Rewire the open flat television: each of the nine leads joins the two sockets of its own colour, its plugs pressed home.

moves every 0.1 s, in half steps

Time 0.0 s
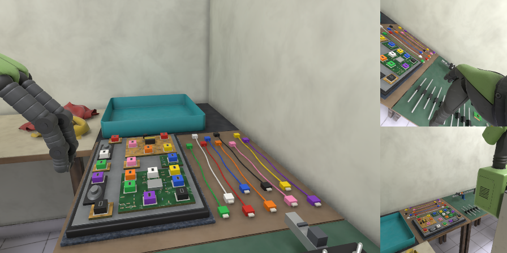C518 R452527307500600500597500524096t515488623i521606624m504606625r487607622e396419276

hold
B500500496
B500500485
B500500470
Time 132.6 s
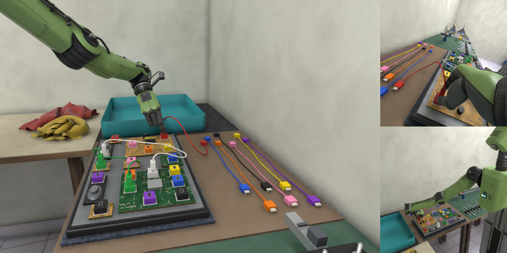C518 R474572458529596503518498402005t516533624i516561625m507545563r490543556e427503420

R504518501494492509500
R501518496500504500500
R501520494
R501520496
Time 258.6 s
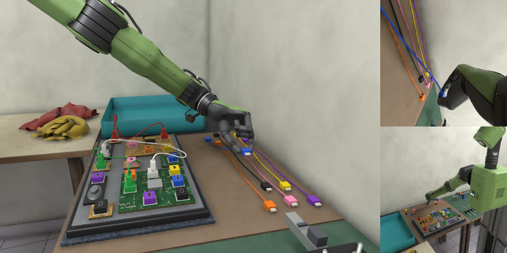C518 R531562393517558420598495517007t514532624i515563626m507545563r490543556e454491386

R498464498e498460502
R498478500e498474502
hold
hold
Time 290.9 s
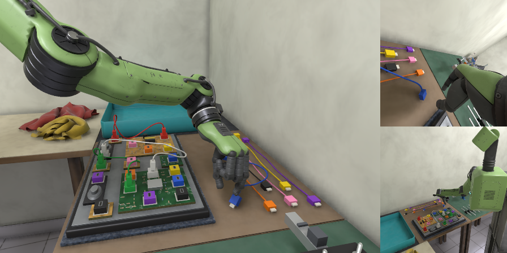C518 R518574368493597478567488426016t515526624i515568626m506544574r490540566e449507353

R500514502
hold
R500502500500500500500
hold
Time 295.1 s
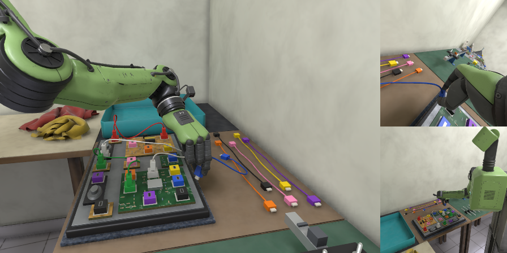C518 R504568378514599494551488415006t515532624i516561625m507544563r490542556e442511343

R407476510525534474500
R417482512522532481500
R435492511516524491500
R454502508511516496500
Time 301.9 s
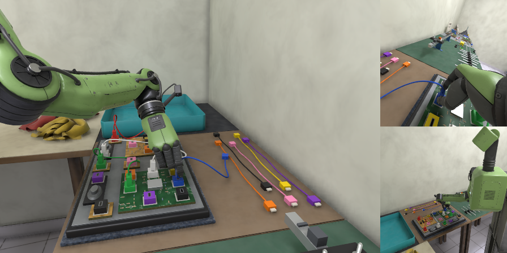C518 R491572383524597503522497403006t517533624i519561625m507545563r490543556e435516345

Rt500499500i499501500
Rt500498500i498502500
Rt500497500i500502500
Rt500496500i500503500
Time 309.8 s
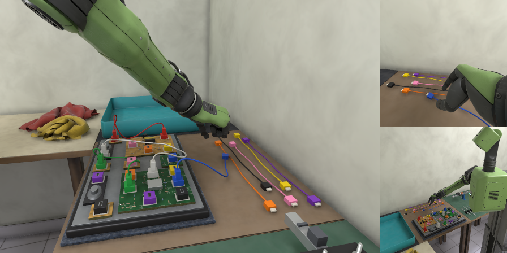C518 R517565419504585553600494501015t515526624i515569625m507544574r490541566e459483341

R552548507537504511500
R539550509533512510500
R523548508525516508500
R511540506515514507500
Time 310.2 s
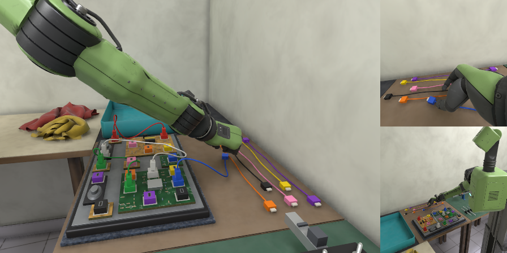C518 R524574421503572570600502493015t515526624i515569625m507544574r490541566e452498348

R506526503507510505500
R502514502504508503500
hold
hold
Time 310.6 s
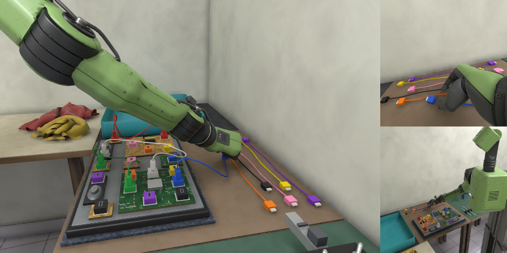C518 R524577422505570571599504489015t515526624i515569625m507544574r490541566e450502352

R500500500
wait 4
R498500500
hold
hold
hold
R498506510498502500500
R500514520498504498500
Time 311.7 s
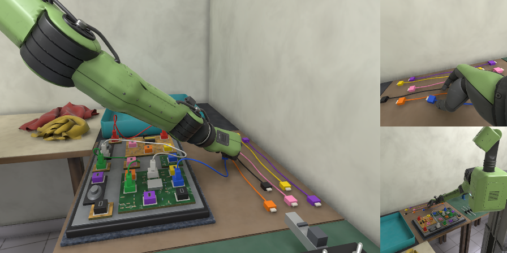C518 R524578422505571571599504488015t515526624i515569625m507544574r490541566e450503353

R501522529498504498500
R502526533498504498500
R501524531
R501520527
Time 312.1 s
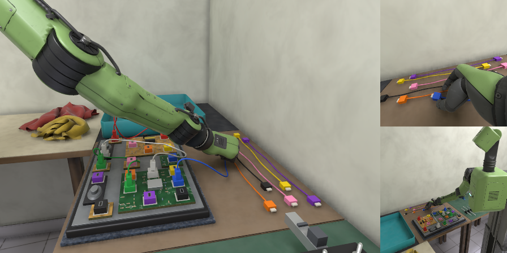C518 R525583429508571570599503486015t515526624i515569625m507544574r490541566e447508363

R500518520500502500500
R497516518
R494512511
R493510505
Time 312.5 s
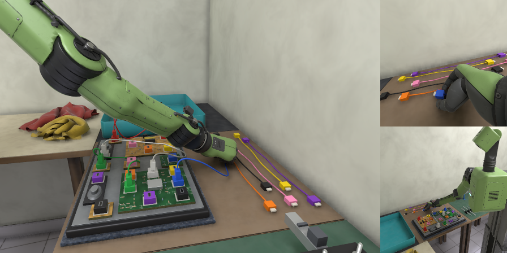C518 R524587432509571570599503485015t515526624i515569625m507544574r490541566e445510370

R495506503
R495506503
hold
hold
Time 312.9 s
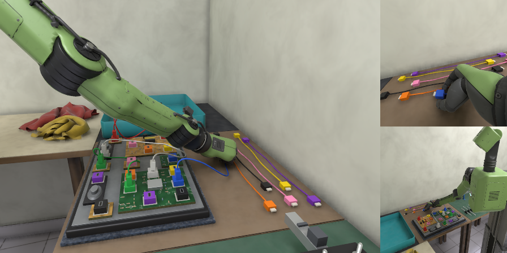C518 R524587433509571570599503485015t515526624i516569625m507544574r490541566e445510371

Rt500504500i499497500
Rt500511500i500489500
hold
Rt500504499i500495499
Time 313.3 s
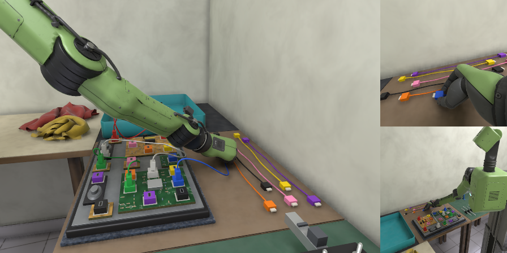C518 R524586433509571570599502485007t515532625i515564626m507544574r490541566e445510371

R494506499t501511496i502489496m500500497r500500497
Rt502517493i503482493
Rt502518494m500500497r500500497
Ri502482494m500500497r500500497
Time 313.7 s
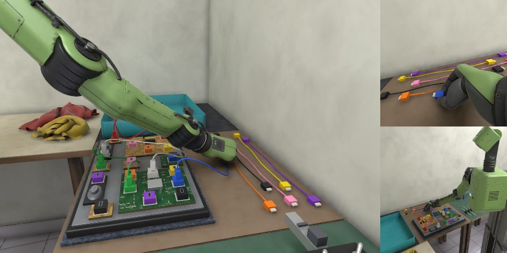C518 R524587433509571570599503485005t515534624i516564625m507544571r490541563e445510371

Rt501516495m500500497r500500497
Rm500500497r500500497
Rm500500497r500500497
hold
R490502500500498502500m500500497r500501497
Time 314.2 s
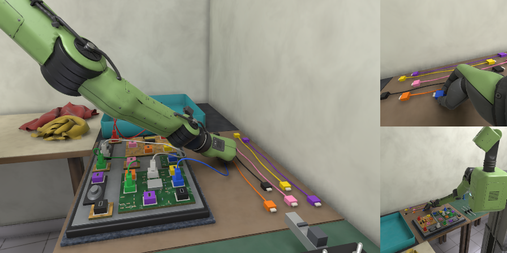C518 R524587433509571570599503485005t515534624i515564625m507544567r490541559e445510371

R484500501
R482500501m500500497
R482500501499500504500t501512496i502487496r500501499
R488500500t501504499i501495499m500500501r500500501
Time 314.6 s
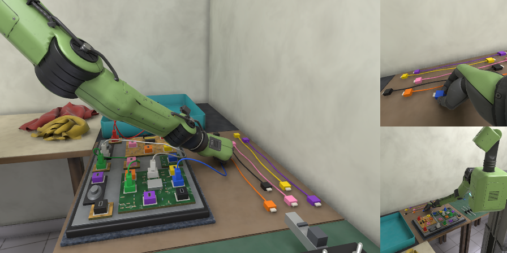C518 R521586433507571570599504486005t515534624i515563625m507544564r490542556e445511367

Rt500499500i500501500
Rt500498500i500502500
Rt500497500i500504500
Rt500497500i500504500
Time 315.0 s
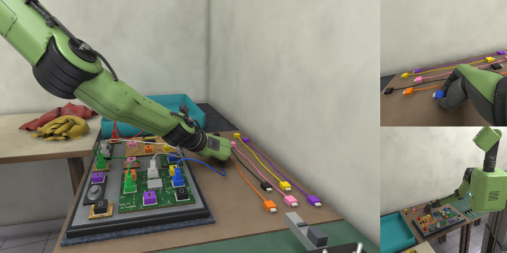C518 R520586433506571570599505486008t515531624i515565625m507544565r490542558e445511366

hold
Ri499504500
R500500500500498500500
R500502502501494496500
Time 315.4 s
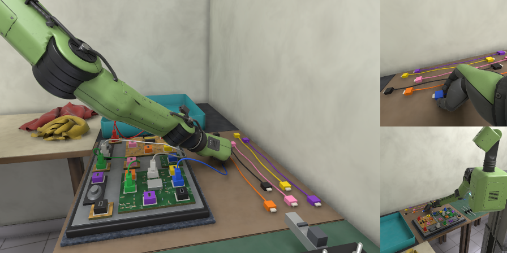C518 R520586433506571570599505486012t515529624i515568625m507544565r490542558e445511366

R502504502503492494500
R502506502503492496500
R500506502503496496500i500502501
hold
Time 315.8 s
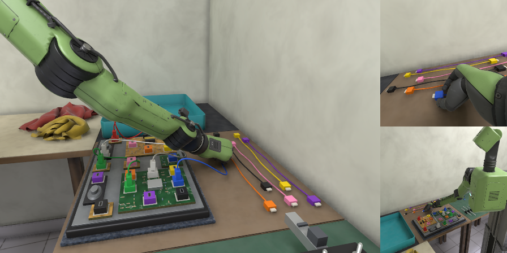C518 R520587433505570571600502491013t516528624i515568625m507544565r490542558e445511368

hold
R499504504500500500500i499503501
Rt499504500i500494500m499499509r500498509
R498506502i500490500
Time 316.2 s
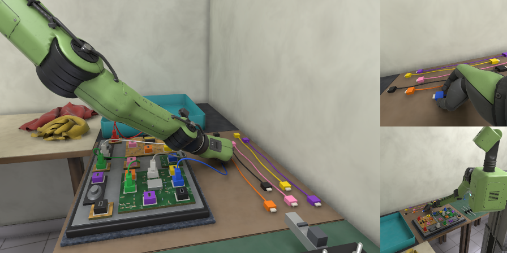C518 R521587434505570572600501492010t515530624i515567626m506543570r490540562e445511369

Rt499504500i500494500
Rt500505500i501493500m500501502
Rt500505499i501493498r500501500
Rt501511496i502487495m500500498r500500498
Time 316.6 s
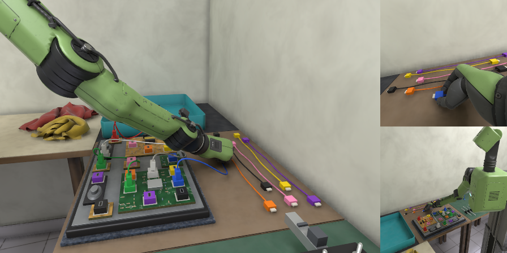C518 R521587433505570572600501492007t516532625i516563626m506544574r490540566e445511369

Rt501518493i503480492m500500497r500500497
Rt501518493m500500497r500500497
Rm500500497r500500497
Rm500500497r500500497
Rm500500497r500500497
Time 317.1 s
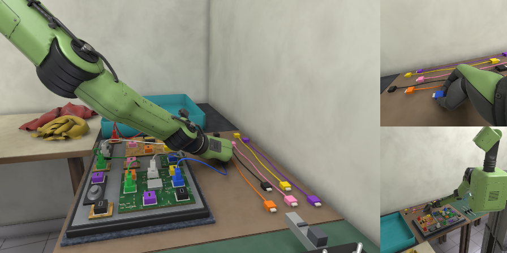C518 R520587434505570572600501492005t516532624i517562625m506544569r490540561e445511369

hold
Rm500500497r500501497
Rt500509498i501491498m500500499r500500499
Rt500500501i500499500m500500501r500500501
Rt500498500i500502500
Rt500498500i500503500
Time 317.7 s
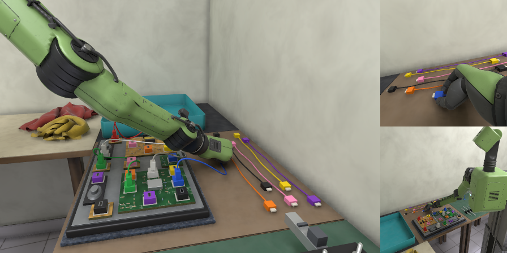C518 R520587434505570572600501492008t517530625i517563626m506544568r490540560e445511369

Rt499497499i500504500
Rt499497499i500505500
Rt499496499i500505500
Ri499505500
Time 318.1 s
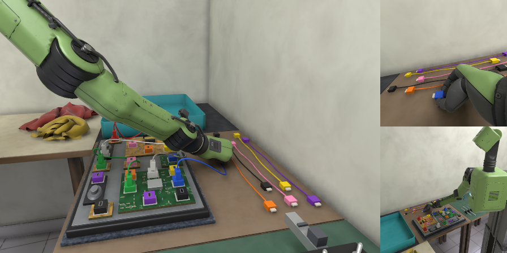C518 R520587434505570572600501492011t517528623i517565625m506544568r490540560e444511369

Rt499497501i499505501
hold
Rt499501500i499500500m500500505r500500505
Rt499509498i499492498m500500503r500500503
Rt499511498i500490498m500500498r500501499
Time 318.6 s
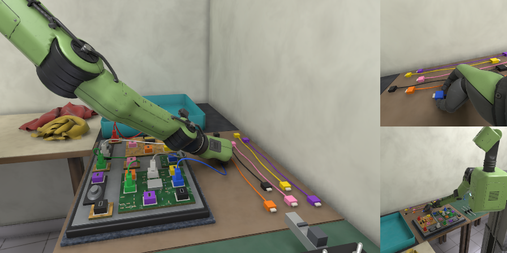C518 R520587434505570572600501492012t516528623i516566625m506543572r490540564e445511369

R498502500500498498500t500506499i500493499m500500497r500500497
R498498502501494496500t499499501i499500500m500500497r500500497
R499498504502488490500t499495501i499503500m500500498r500501498
R499498504503482484500m500500501r500500501
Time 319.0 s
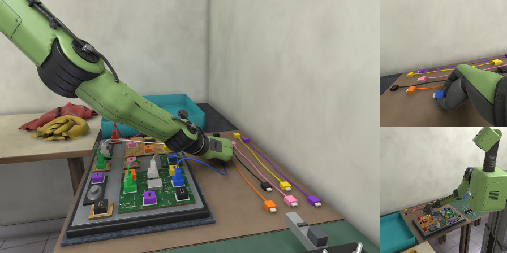C518 R520587434504569572600499495008t516531623i515564625m506544568r490541560e445511370

R499500504502484486500t499496501i500503501m500500503r500500503
R500504502t499496501i500503501r500499506
R498506502498500498500t499495501m500500502
Rt498495501m500500502
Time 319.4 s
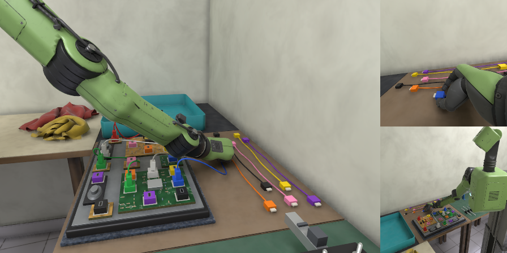C518 R520586434504568573600491503012t517528624i515569626m506543571r490540565e445511374

R500504502500500500500t497494501m500500502
R500504502t497493501m500500502
Rt497502501i500491500m500500503
Rt498503500i501489500
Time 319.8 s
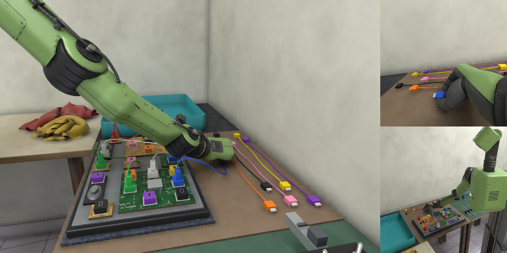C518 R520586434504568573599490504012t517528624i515567626m507543573r490540566e445511374

Rt498503500i500494500
Rt498500500i500498500
Rt498507498i501492497m500500499r500500499
Rt499514496i502485495m500500497r500500497
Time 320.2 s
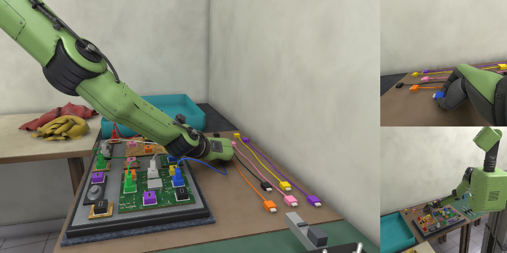C518 R520586434504568573599491504008t517530624i515562626m507543575r490540566e445511374

Rt499519494i503480493
Ri503482493m500500497r500500497
Rm500500497r500500497
Rm500500497
Rm500500497r500500497
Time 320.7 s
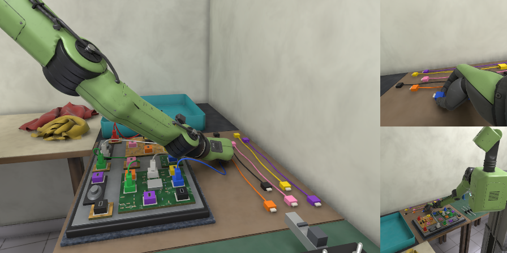C518 R520587434504568573599491504006t517530624i516560625m507544569r490540561e445511374

hold
Rm500500497r500501497
R504488499501494496500
R506460491500482488500m500500497r500501498
R507426485496468479500t501516495i503485495m500500497r500501498
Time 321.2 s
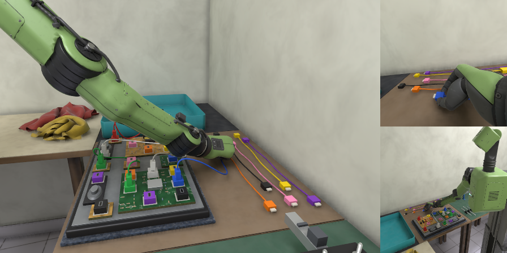C518 R521583434502568573599487510006t516530624i516560625m507544566r490541557e446510369

R503404480489458470500t501511497i501491497
R495402481478454466500t502513496i502489496m500501498r500501499
R488420486466456464500t502515496i502487496
R481440491460460464500t502516495i503485495
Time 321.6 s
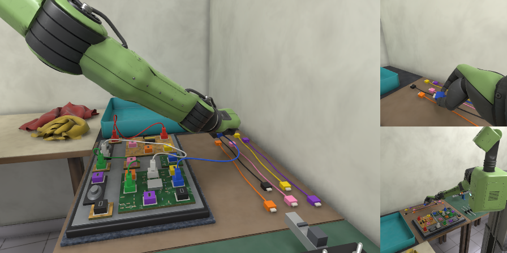C518 R520564429498579561584469544007t516531624i516560625m507545563r490543556e455496350

R475452492457462466500t501518494i502483494
R469462491455462466500t501518494i502482493
R463472489453460467500i503482493
R459480491453460467500
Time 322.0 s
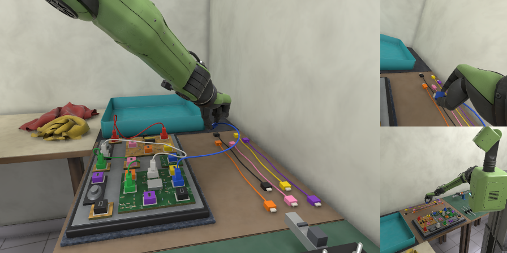C518 R515557426507595532559470575006t517531624i515560625m507545563r490543556e463476344

R457488492455462470500
R455494490455460470500
R453498490455458470500
R447502489455458470500
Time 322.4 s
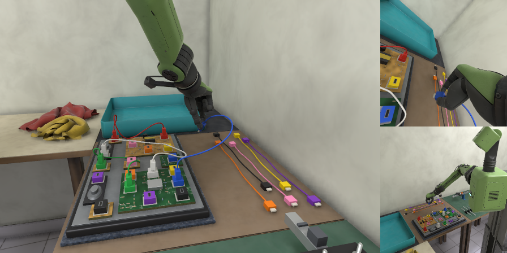C518 R507555423523597506532487594006t517531624i516560625m507545563r490543556e470459349

R442506486454458472500
R434510482456456472500
R427512477458454472500
R431510476463458477500t502518494
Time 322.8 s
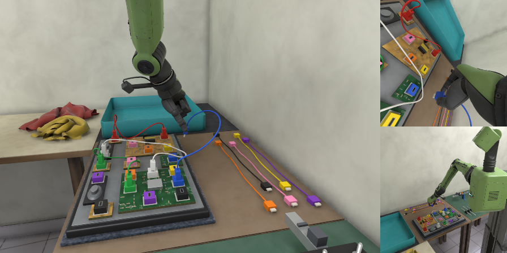C518 R493557418548586485496519598006t517531624i516560625m507545563r490543556e474449361

R445508480470466485500
R464506488479478492500
R485504495490490498500t502516495i502485495
R496502499t501510497i501491497
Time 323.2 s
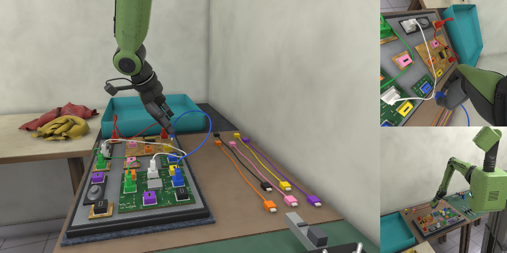C518 R485558415558579482481535592007t517531624i516560625m507545563r490543556e475445370

Rt501508498i501492498
Ri501492498
hold
hold
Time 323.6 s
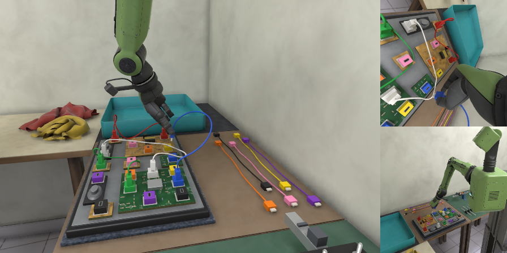C518 R485558415558580482481535592007t518531624i515561626m507545563r490543556e475445370

hold
hold
hold
R500504500e500506502
R500512502e500512502
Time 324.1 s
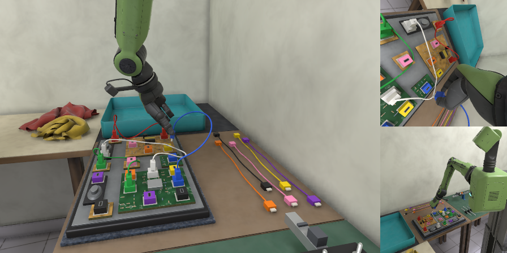C518 R485559415558580482481535592007t518531624i515561626m507545563r490543556e475445370

R500514502e500514502
Re500508502
hold
hold
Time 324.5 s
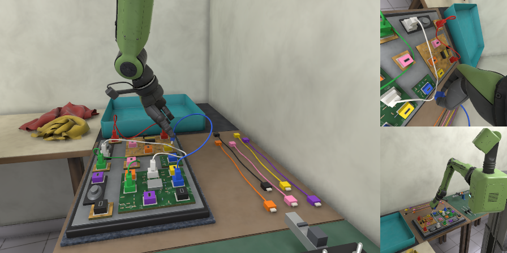C518 R485560415558580482481535592007t518531624i515561626m507545563r490543556e475447371

R498502498505506505500
R498508498512510512500
R500512498509506516500
R502512498505500517500
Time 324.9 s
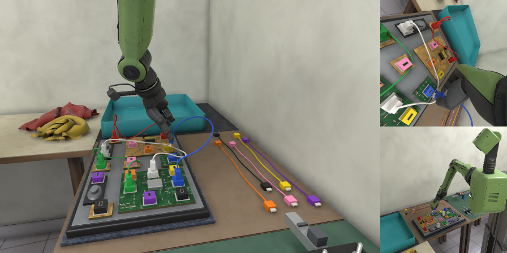C518 R484562415549585484482528594007t518531624i515561626m507545563r490543556e474450365

R504510499503496517500
R504510499503496515500
R504506499510504514500
R504504499516514515500
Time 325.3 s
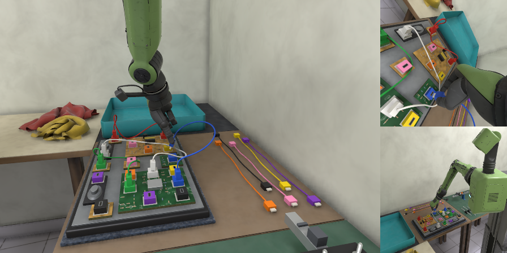C518 R485564415539591488480521596007t518531624i515561626m507545563r490543556e474451361

R502504498516516511500
R500504498513512506500
R500502500508508503500
hold
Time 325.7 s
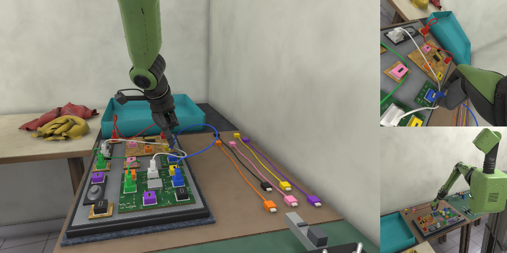C518 R485565415534594493487512598007t518531624i515561626m507545563r490543556e472457353

R500500500502502500500
hold
hold
Rt499508498
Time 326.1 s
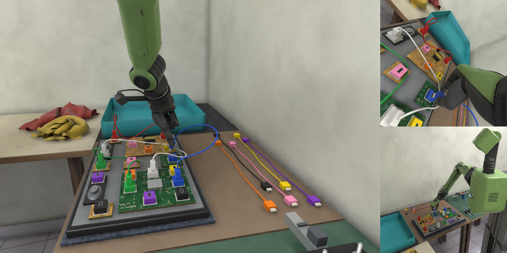C518 R485565415534594493488512599007t518531624i515561626m507545563r490543556e471457352

hold
hold
R506502501505496505500
R510504502512492510500
